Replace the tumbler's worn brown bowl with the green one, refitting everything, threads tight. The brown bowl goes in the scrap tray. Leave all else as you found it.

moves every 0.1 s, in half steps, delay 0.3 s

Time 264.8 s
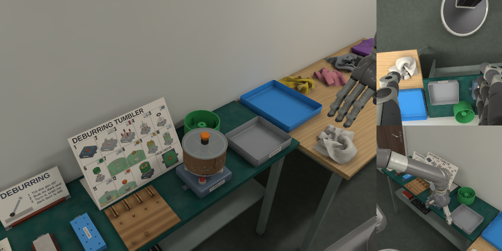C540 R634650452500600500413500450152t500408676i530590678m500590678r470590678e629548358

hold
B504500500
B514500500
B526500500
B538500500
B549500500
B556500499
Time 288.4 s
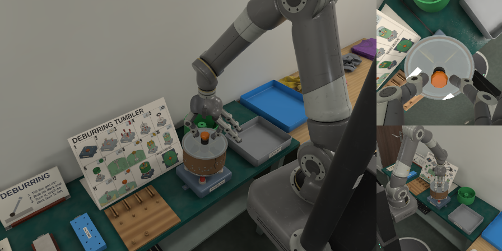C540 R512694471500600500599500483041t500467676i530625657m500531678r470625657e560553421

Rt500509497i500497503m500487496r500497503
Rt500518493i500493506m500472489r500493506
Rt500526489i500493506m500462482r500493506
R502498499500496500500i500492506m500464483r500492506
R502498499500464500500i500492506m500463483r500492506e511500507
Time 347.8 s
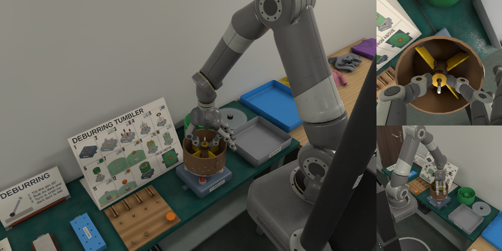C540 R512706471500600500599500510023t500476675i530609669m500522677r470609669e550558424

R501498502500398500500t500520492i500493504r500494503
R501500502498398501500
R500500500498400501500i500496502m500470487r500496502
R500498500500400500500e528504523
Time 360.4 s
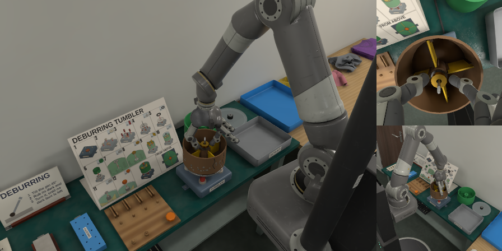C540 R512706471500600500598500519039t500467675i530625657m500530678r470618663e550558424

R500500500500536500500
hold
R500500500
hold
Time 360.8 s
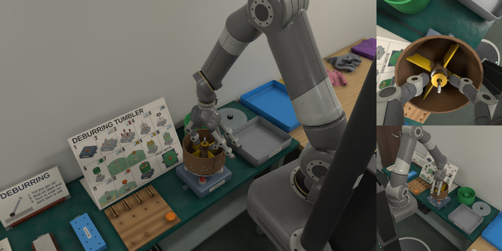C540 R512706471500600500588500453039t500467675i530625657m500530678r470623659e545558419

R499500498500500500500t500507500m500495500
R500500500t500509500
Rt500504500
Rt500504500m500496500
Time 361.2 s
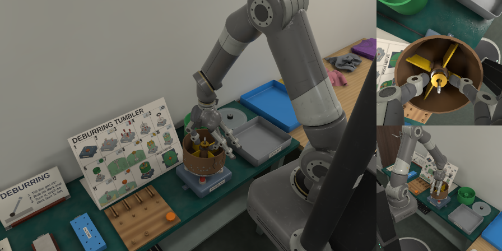C540 R512706471500600500588500453039t500467675i530625657m500530678r470624657e545558419

Rt500499500m500496500
Rt500503499i500499501m500495498
Rt500513496i500494505m500480493r500495505
Rt500522491i500493506m500468485r500493506
R500500500500476500500t500525490i500492506m500465483r500493506
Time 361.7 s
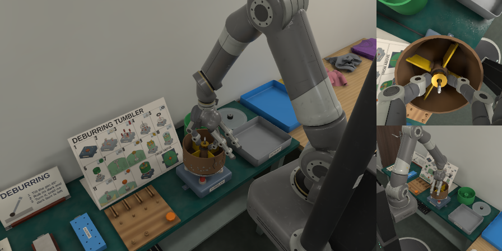C540 R512706471500600500588500453028t500473675i530625657m500524678r470624657e544558419

R500498500502434499500i500492506r500492506
R503498501500408500500t500523491i500492506m500467485r500492506
R503498501500400500500t500522491i500492505m500468485r500492506
R501498502500398500500t500521492i500492505m500469486r500492505
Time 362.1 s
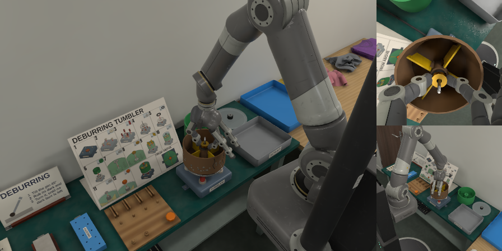C540 R512706471500600500594500466023t500476675i530617663m500522677r470618663e545558420

R501498502500398500500i500492505r500492505
R501498502500400500500t500520492i500492505r500493504e530500524
R501498502500400500500i500492505m500470487r500493504
R501498502498400501500i500492504
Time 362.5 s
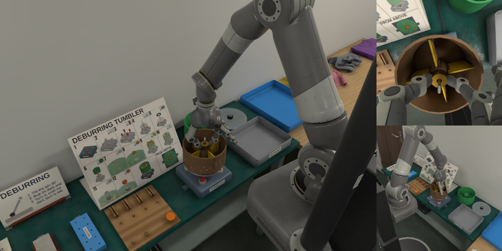C540 R512706471500600500591500542023t500476675i530607669m500522677r470608670e549558424

R501498502498398501500
R501498502501398502500m500471487r500497501
R500498500501400502500t500520493i500498501
R498498501500400500500r500497501
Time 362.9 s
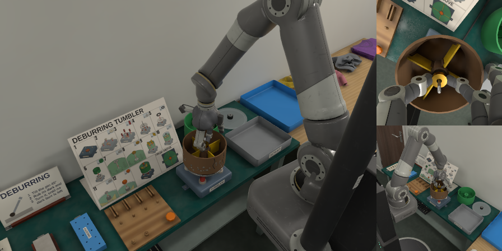C540 R512706471501600500534500594023t500476675i530598675m500522677r470601674e555558428

R498498501499400498500r500496501
R500498500497400499500i500499500m500471488
R500500500498398501500m500472488
R500498500500398500500
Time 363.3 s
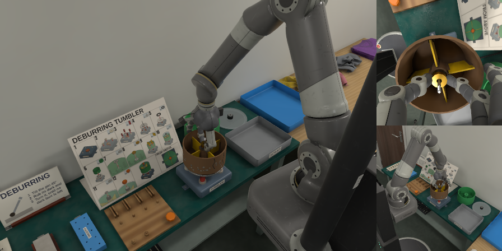C540 R512706471500600501457500590023t500476675i530595676m500522677r470597675e560559432

R500498500500400500500t500518493m500473489
R499500498500400500500
R499500498500400500500t500517493m500474489e529510525
R499500498500398500500t500517494
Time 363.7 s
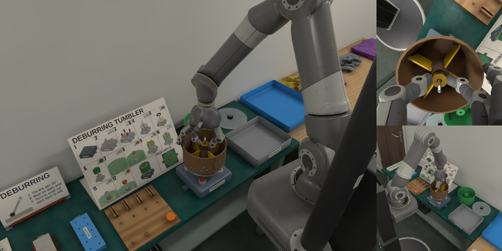C540 R512706471500600500406500533023t500476675i530594676m500522677r470594676e564560437

R499500498498398501500m500475490
R499500498500400500500
R501500497500400500500
R501500497499400498500
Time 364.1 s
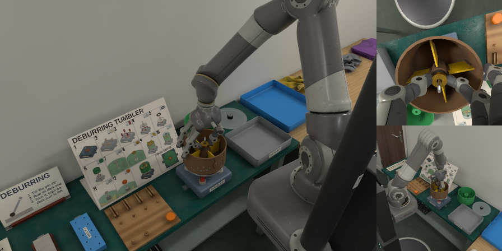C540 R512706471500600500410500456023t500476675i530594676m500522677r470594676e570562442

R501500497499400498500
R501498497500422500500
R502494499500464500500
hold
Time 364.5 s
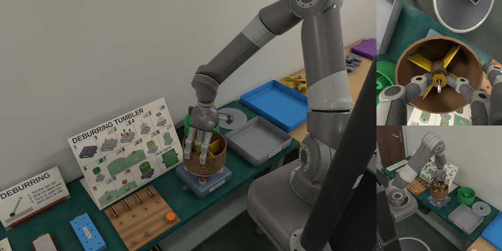C540 R512706471500600500467500406023t500476675i530594676m500522677r470594676e576565447

R501498497500500500500t500516494m500476491
R500498500
hold
hold
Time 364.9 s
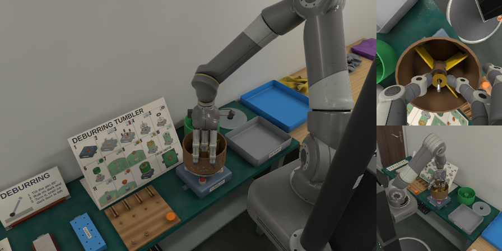C540 R512705470500600500493500400023t500476675i530594676m500522677r470594676e578566448

R500480500m500477491
R500460500t500515495
R502450499
R498450497
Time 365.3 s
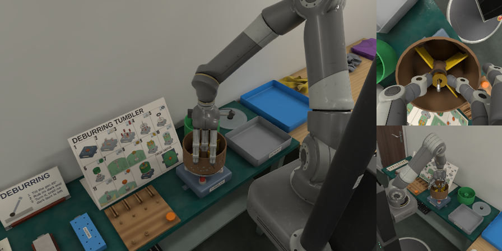C540 R512704470500600500493500400023t500476675i530594676m500523678r470594676e578565448

R491454489
R479464473
R458490446
R440516422
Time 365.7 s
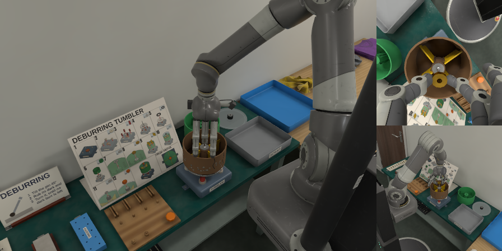C540 R512693470500600500493500400023t500476675i530594676m500523678r470594676e581561442

R432534413500498500500
R433540414e437522519
R435544415498498501500
R435546415498496501500
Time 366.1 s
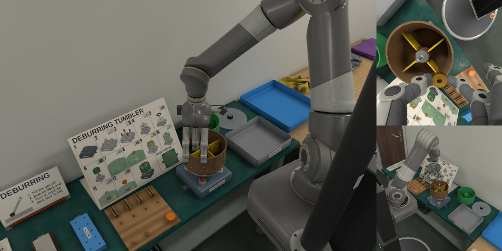C540 R501693456500600500493500400023t500476675i530594676m500523678r470594676e576559438

R435550415500496500500
R435552415500496500500
R436554417498496501500
R438556420499496503500
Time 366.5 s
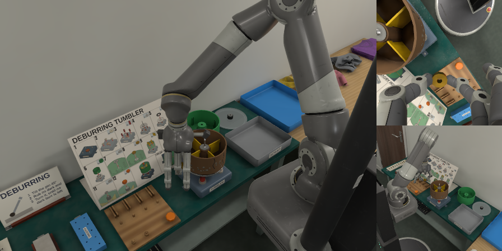C540 R487703437501600500495500400023t500476675i530594676m500523678r470594676e560565442

R440558422501496502500
R441560424
R445564428
R453564437498498501500
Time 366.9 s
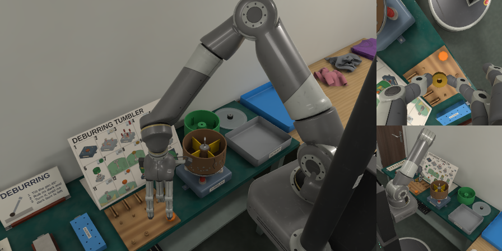C540 R472716419501600500498500400023t500476675i530594676m500523678r470594676e539574441

R467554457
R482540478
R493520492
hold
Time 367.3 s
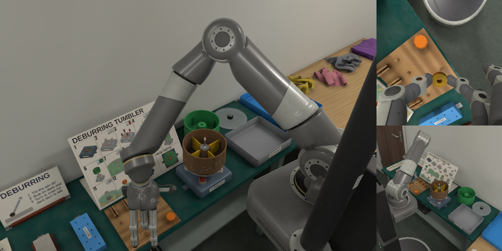C540 R461731403502600500499500400023t500476675i530594676m500523678r470594676e520586435

hold
R500498500
R500502500
R498518501501500502500
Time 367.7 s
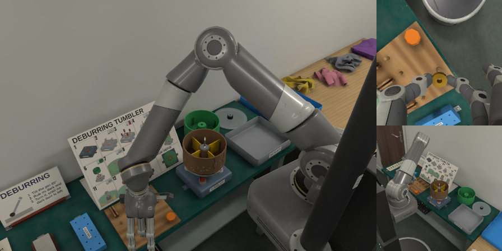C540 R460735402501600500499500400023t500476675i530594676m500523678r470594676e515591434

R498534501499500503500e487524505
R498542501e485530509
R499540503
R501530502
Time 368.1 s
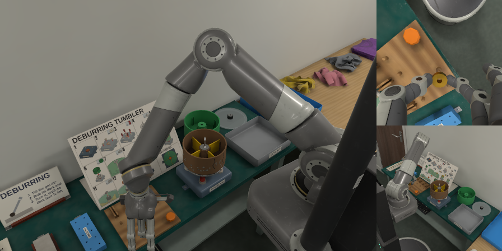C540 R459738402500600500499500400023t500476675i530594676m500523678r470594676e514592433

R502520499
hold
hold
R500502500t500511496m500483494
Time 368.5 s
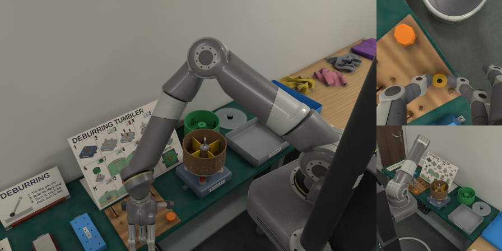C540 R459746402500600499499499400023t500476675i530594676m500523678r470594676e511598434

R500502500500498500500t500504499m500494498
Rt500499500m500501500
Rt500498500m500502500
R500500500t500496500m500502500
R500494500t500496500m500503500
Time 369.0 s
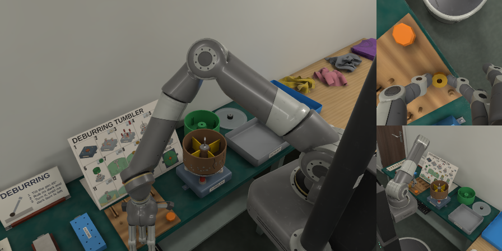C540 R459746402500600499500499400024t500476675i530594676m500523678r470594676e510599434

R500472500t500487500i500514493m500512500r500514493
R501448502t500487500i500517491m500512500r500517491
R507430508500502500500i500517490r500521488
R511418514500506500500i500516489r500515490
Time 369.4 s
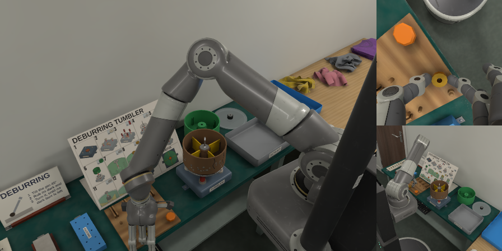C540 R459745402500600499500499400032t500471675i530595676m500527678r470594676e511598434

R527414533500514500500i500513490r500512491
R542416552500524500500i500510492r500508493
R552424567499536498500
R556432574499546498500r500503497
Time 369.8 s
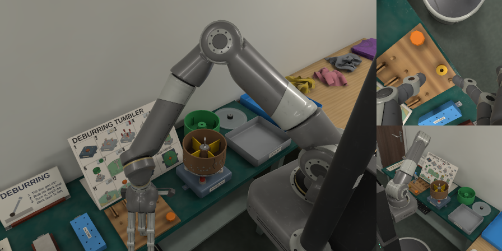C540 R461729404499600499497499400055t500460676i530617663m500538678r470617663e518588435

R559440576499560498500
R562446580501570497500i500501499e580452497
R563450581501580497500
R564454583499588498500
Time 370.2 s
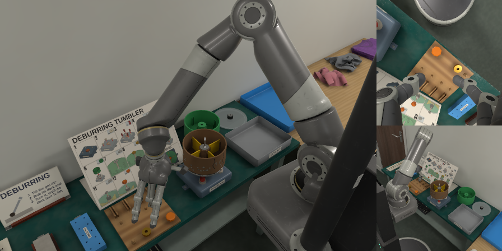C540 R472712419498600500467499406055t500459675i530624658m500538678r470624657e537572437

R565458585499588498500
R566460584499582498500
R566462587499570498500
R567468586501558497500
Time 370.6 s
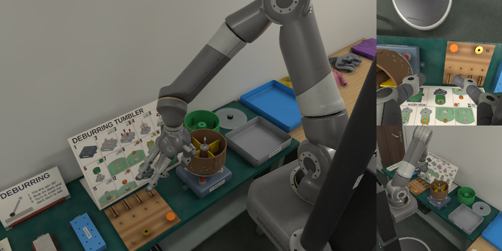C540 R487701438499600500417499445055t500459675i530625657m500538678r470624657e554562434

R567472588501546497500
R565478585499536498500
R553492569500524500500
R538504547502514499500
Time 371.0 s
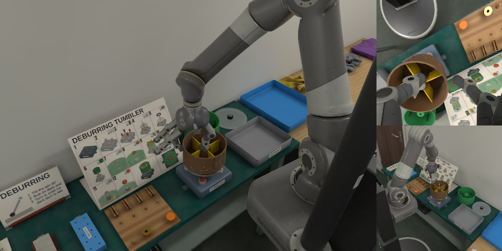C540 R502693457499600500400499493055t500459675i530625657m500538678r470624657e566555429

R518506522
hold
R500500500
R500500500
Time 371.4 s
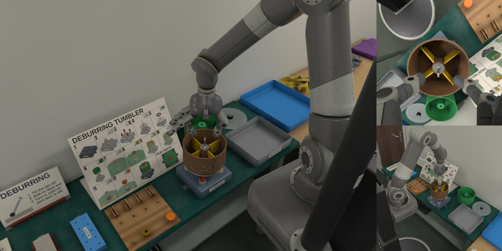C540 R512692471499600500401500510055t500459675i530625657m500538678r470624657e572555430

R500506500500502500500
R498528501500506500500
R497554502500508500500
R498568501500506500500
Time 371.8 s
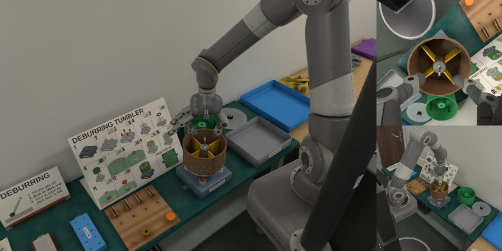C540 R512692471500600500401500510055t500459675i530625657m500538678r470624657e572555430

R500570500
R502558499
R499542498
R500522500
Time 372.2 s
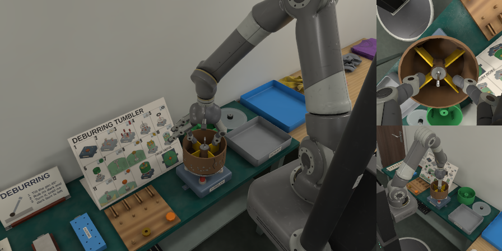C540 R512704471500600500401500515055t500459675i530625657m500538678r470624657e568559437

hold
hold
hold
Rt500504500m500496500
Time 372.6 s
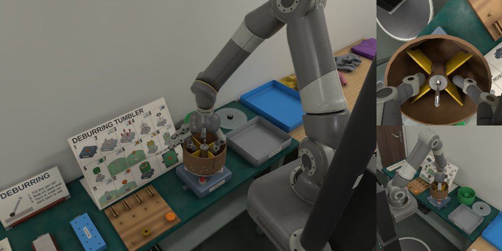C540 R512712471500600500401500515055t500459675i530625657m500538678r470624657e564564443

Rm500495500
Rt500504500
Rt500504500m500495500
Rt500504500m500495500
Rt500504500m500495500
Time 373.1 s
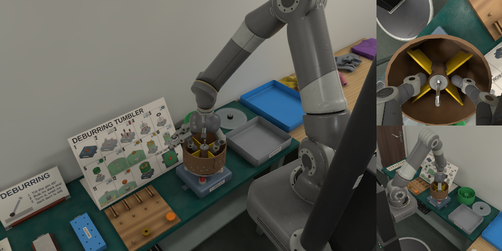C540 R512712471500600500401500515049t500462676i530625657m500535678r470624657e564564442

Rt500504500m500495500
Rt500504500m500495500
Rt500504500m500495500
Rt500504499i500499501m500494498r500500501
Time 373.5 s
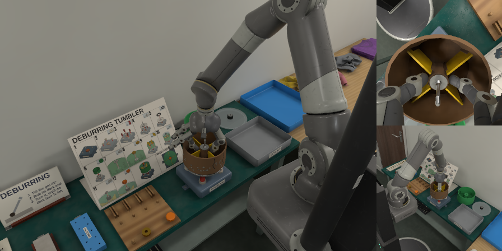C540 R512712471500600500401500515040t500466676i530625657m500529678r470624657e564564442

Rt500513496i500495505m500479492r500497503
Rt500523492i500493506m500466485r500493506
R500496500t500526490i500493506m500462482r500493506
R500478500t500526490i500492506m500462482r500492506
R500456500i500492506r500492506
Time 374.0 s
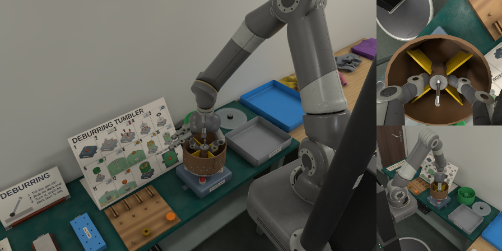C540 R512712471500600500401500515033t500469675i530623659m500525677r470623658e564564442

R502444499i500492506r500492506e528476472
R500436500i500492505r500492505e526476470
R500436500i500492505r500492505
R500438500r500492505
